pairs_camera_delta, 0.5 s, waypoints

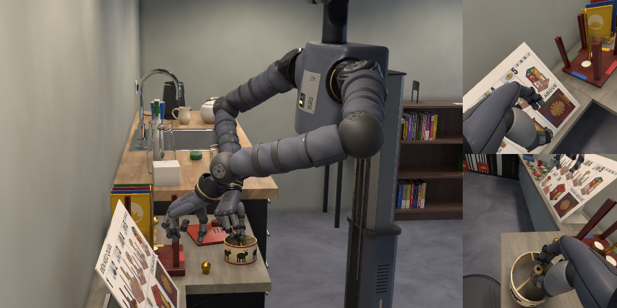R 27 245 1800, 29 96 7, -47 20 -86, 9, tips 15 35 123, 24 59 125, 6 60 125, -10 40 63, -21 39 57. L -105 200 1439, 2 93 36, 97 7 -25, 44, tips 15 -17 124, 23 -76 126, 6 -77 126, -10 -40 66, -22 -39 59. Base. Camera 735, 1 -97 -23

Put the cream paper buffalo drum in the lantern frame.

R: position x=-2 y=-11 z=-2 rotation rx=+0.1 ry=+0.0 rz=+0.0 grip=-9 thumb thumb_x=+1 thumb_y=+11 thumb_z=-4 index index_x=-2 index_y=-6 index_z=-2 middle middle_x=-1 middle_y=-7 middle_z=-3 ring ring_x=+0 ring_y=+1 ring_z=-5 little little_x=+0 little_y=+1 little_z=-4 | L: rotation rx=+0.1 ry=+0.0 rz=+0.0 grip=-1 thumb thumb_x=+0 thumb_y=+0 thumb_z=+0 index index_x=+0 index_y=+0 index_z=+0 middle middle_x=+0 middle_y=+0 middle_z=+0 ring ring_x=+0 ring_y=-1 ring_z=-1 little little_x=+0 little_y=+0 little_z=+0 | base forward=+0 left=+0 turn_left=+0.0
